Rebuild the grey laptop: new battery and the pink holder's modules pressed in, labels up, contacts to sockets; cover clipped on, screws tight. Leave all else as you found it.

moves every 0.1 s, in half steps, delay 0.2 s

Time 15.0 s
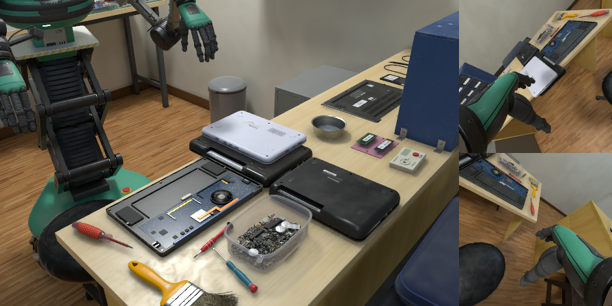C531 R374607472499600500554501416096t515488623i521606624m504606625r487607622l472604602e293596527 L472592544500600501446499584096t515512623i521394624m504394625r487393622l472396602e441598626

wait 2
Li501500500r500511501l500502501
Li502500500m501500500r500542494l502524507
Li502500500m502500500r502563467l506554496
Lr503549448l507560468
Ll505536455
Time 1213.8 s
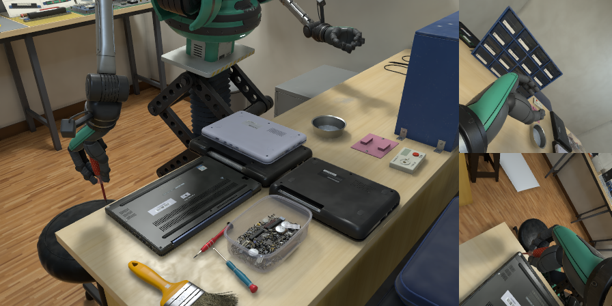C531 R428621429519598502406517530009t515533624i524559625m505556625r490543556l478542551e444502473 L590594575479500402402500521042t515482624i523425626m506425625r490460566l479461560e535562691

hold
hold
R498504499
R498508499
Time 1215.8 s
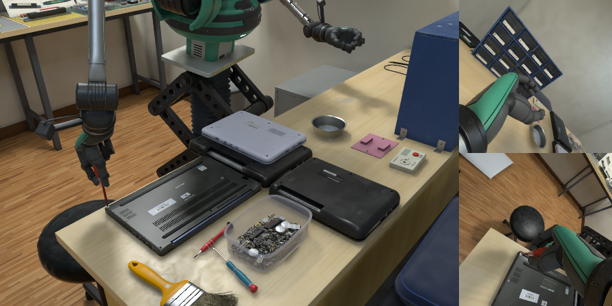C531 R428623430517598491438518577009t515533624i524558625m505556625r490543556l478542551e441508470 L590595575479500402402500521042t515482624i523425626m506425625r490460566l479461560e535562691

R500504500501512498500
hold
hold
R500504500502502501500
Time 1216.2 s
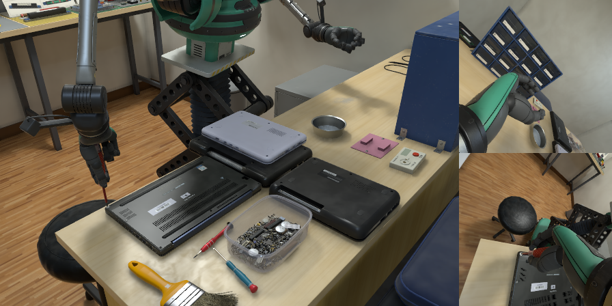C531 R428623430515598486460518590009t515533624i524558625m505556625r490543556l478542551e440510470 L590595575478500402402500522042t515482624i523425626m506425625r490460566l479461560e535562691

R500504500502516501500
R501504498500532500500
R503504500500548500500
R503504500500560500500
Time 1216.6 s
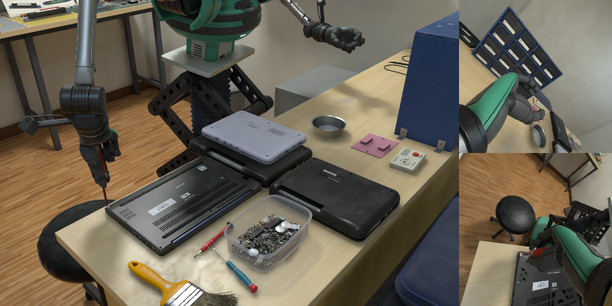C531 R428623430513598486467518593009t515533624i524558625m505556625r490543556l478542551e440510470 L590595575479500402402500521042t515482624i523425626m506425625r490460566l479461560e535562691

R504504498500570500500
R503504497501576498500
R503504497501580498500
R504504498500580500500
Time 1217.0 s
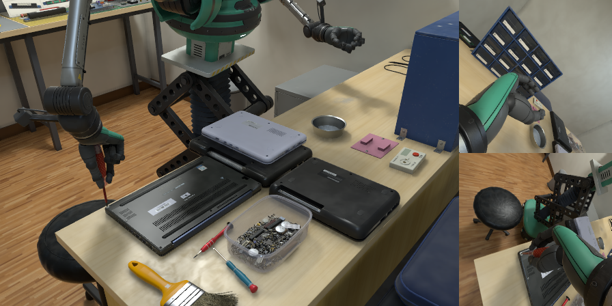C531 R429623429505598481511518598009t515533624i524558625m505556625r490543556l478542551e438512470 L590595575479500402402500521042t515482624i523425626m506425625r490460566l479461560e535562691

R503504497500570500500
R503504497500556500500
R501504498500532500500
R500504500500512500500
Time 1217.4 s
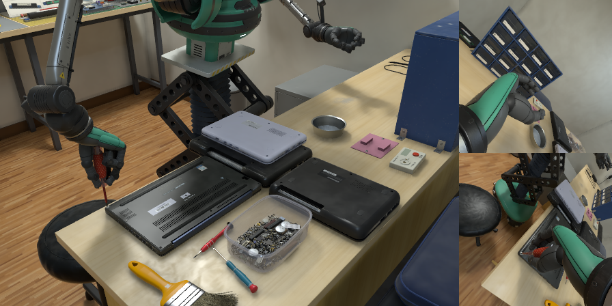C531 R429623429495598481559518579009t515533624i524558625m505556625r490543556l478542551e436512471 L590595575479500402402500521042t515482624i523425626m506425625r490460566l479461560e535562691

hold
hold
R500504500501508498500
R501504498501524498500
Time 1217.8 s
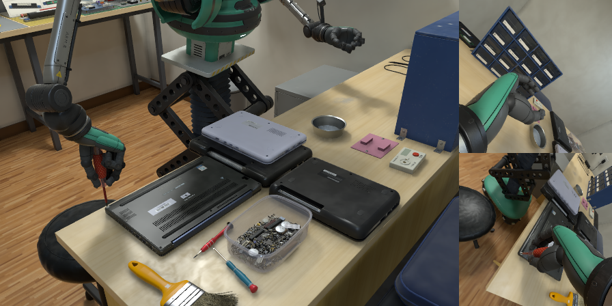C531 R429623429493598481566519573009t515533624i524558625m505556625r490543556l478542551e435511471 L590595575479500402402500521042t515482624i523425626m506425625r490460566l479461560e535562691

R503504497500540500500
R503504497500554500500
R501504496500566500500
R501504496501574498500
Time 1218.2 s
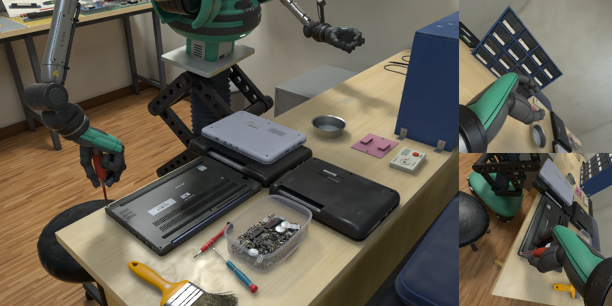C531 R429623429489598483579519558009t515533624i524558625m505556625r490543556l478542551e435511472 L590594575478500402402500522042t515482624i523425626m506425625r490460566l479461560e535562691

R501504496501580498500
R501504496500582500500
R500504497500574500500
R500502497501564498500
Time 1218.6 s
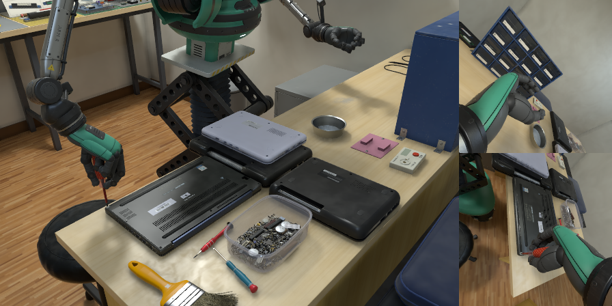C531 R429623428482598492598518509009t515533624i524558625m505556625r490543556l478542551e434508474 L590595575479500402402500521042t515482624i523425626m506425625r490460566l479461560e535562691

R500504497501546498500
R500504500500522500500
hold
hold
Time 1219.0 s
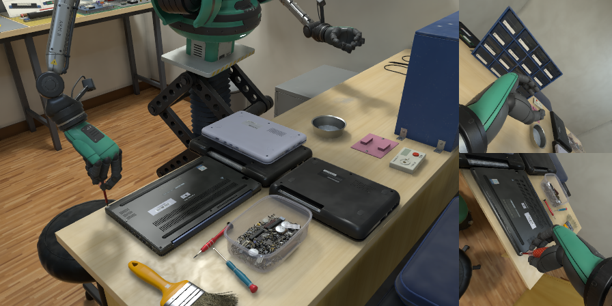C531 R429623428481598499594518470009t515533624i524558625m505556625r490543556l478542551e433505477 L590594575479500402402500521042t515482624i523425626m506425625r490460566l479461560e535562691

R500504500501502498500
R500504497501516498500
R500504497500532500500
R498504499500546500500
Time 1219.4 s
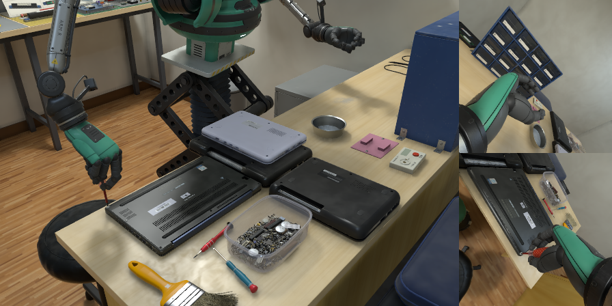C531 R429623428481598500593518468009t515533624i524558625m505556625r490543556l478542551e433504477 L590595575479500402402500521042t515482624i523425626m506425625r490460566l479461560e535562691

R498504499500560500500
R497504497500572500500t503517495
R497504497502578501500
R497504497503580500500
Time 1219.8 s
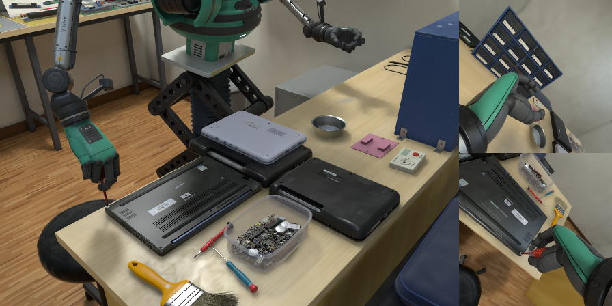C531 R429623428482598507575518436009t515533624i524558625m505556625r490543556l478542551e433502479 L590595575479500402402500521042t515482624i523425626m506425625r490460566l479461560e535562691

R498504499500578500500
R498504499500568500500
R499502502500556500500
R500504500501534498500
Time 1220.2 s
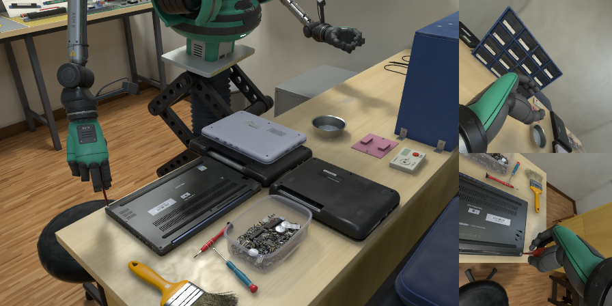C531 R429623427488598515529518406009t516533624i524558625m505556625r490543556l478542551e432500483 L590595575478500402402500522042t515482624i523425626m506425625r490460566l479461560e535562691

hold
hold
hold
R500492500
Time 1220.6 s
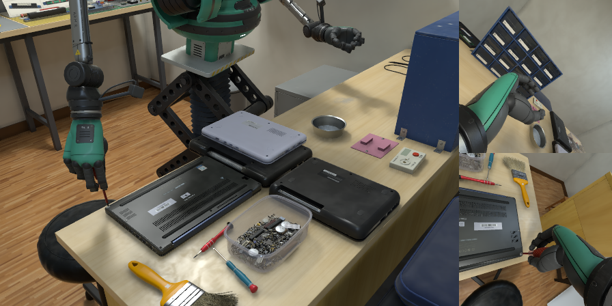C531 R428623427492598518510518402009t516533624i524558625m505556625r490543556l478542551e427500487 L590594575478500402402500522042t515482624i523425626m506425625r490460566l479461560e535562691

R500484500500492500500
R504486498499454502500
R504492501499412502500
R505498504498390499500
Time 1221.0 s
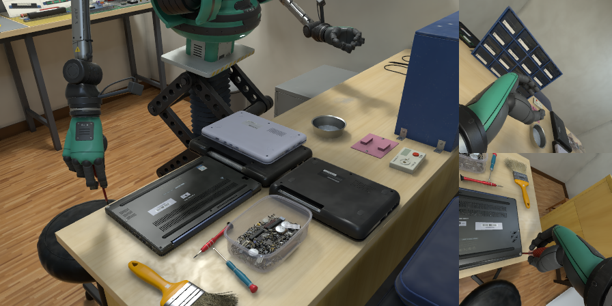C531 R428621427491598517516519403009t516533624i524559625m505556625r490543556l478542551e431498486 L590594575479500402402500521042t515482624i523425626m506425625r490460566l479461560e535562691

R503500505500386497500
R501502506501384498500
R501500506500384500500
R501500506500386500500
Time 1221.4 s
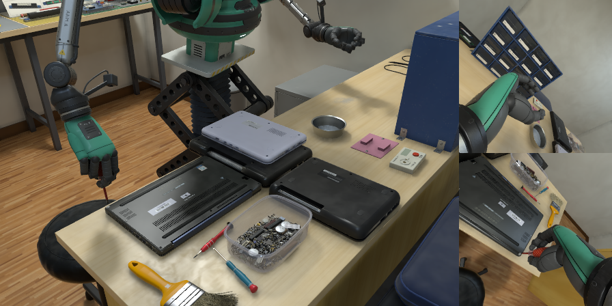C531 R429621428481598505580518443009t516533624i524559625m505556625r490543556l478542551e436500480 L590594575479500402402500521042t515482624i523425626m506425625r490460566l479461560e535562691

R501500506501386498500
R498500506501384498500
R496500505501384498500t501517494i498490497m501495497
R496500505500386500500
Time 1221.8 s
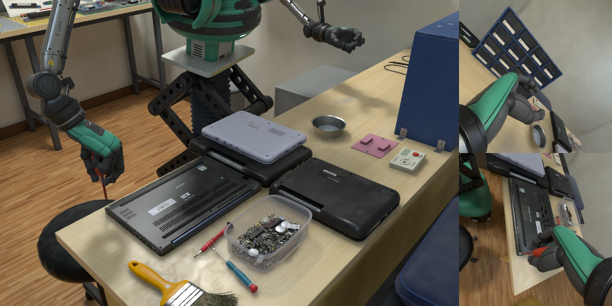C531 R429621428483598490596518521009t516533624i524559625m505556625r490543556l478542551e436506475 L590595575479500402402500521042t515482624i523425626m506425625r490460566l479461560e535562691

R497500503500386500500
R497498503500386500500
R496498502500386500500
R496500502500386500500
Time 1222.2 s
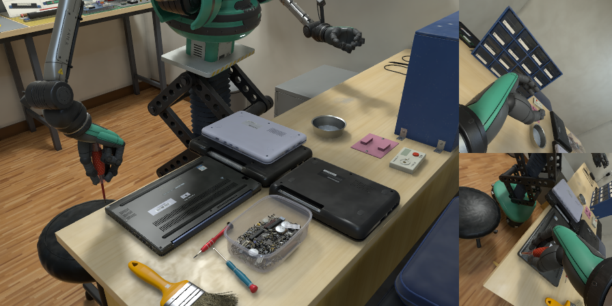C531 R429621429496598482548518586010t516533624i524559626m507556625r490543556l478542551e437510471 L590594575479500402402500521042t515482624i523425626m506425625r490460566l479461560e535562691

R497500500500384500500
R498500499500384500500i497490496m499495498
R498498499500386500500
R498498499499386502500e527470511
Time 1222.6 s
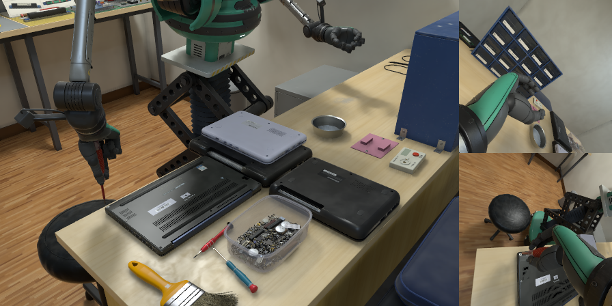C531 R428621430511598486468517593010t516533624i524559626m507556625r490543556l478542551e440509470 L590594575479500402402500521042t515482624i523425626m506425625r490460566l479461560e535562691

R498500499499386502500
R500502497500386500500
R501500496498394499500
R501500498498432499500
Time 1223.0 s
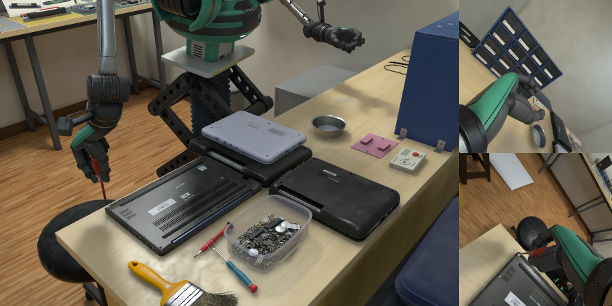C531 R428621430517598500409516539010t516533624i523559625m506556625r490543556l478542551e444504472 L590595575479500402402500521042t515482624i523425626m506425625r490460566l479461560e535562691

hold
R502500501499496502500
hold
hold
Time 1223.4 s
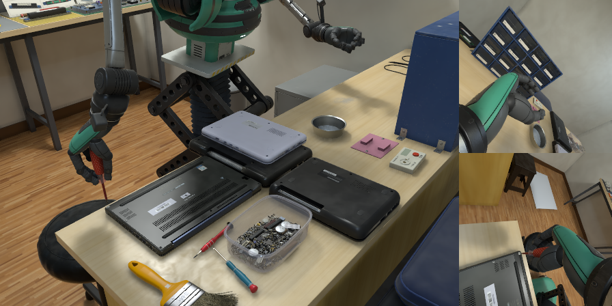C531 R428621430517598507401517500010t516533624i523559625m506556625r490543556l478542551e446500475 L590594575479500402402500521042t515482624i523425626m506425625r490460566l479461560e535562691

R501502496
R499506494
hold
R501502498
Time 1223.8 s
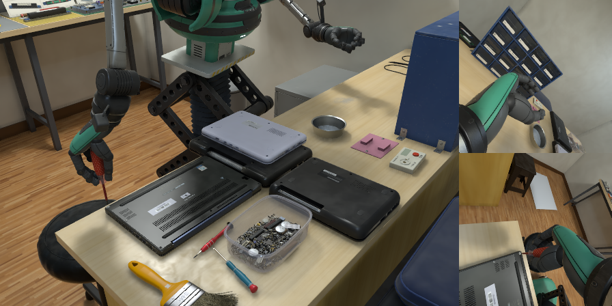C531 R428622429516599506401516500010t516533624i523559625m506556625r490543556l478542551e447500474 L590594575479500402402500521042t515482624i523425626m506425625r490460566l479461560e535562691

R501502498
R500504500
hold
hold
